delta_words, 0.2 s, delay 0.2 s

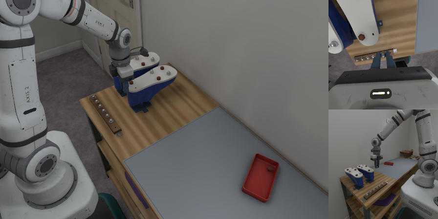R -145 626 706, 0 100 0, 47 0 -88, 16. Base. Camera 810, 1 73 69, 100 -2 0

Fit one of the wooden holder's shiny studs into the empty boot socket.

R right 29 up 4 away 40 ccw 16 close 16 B500500500
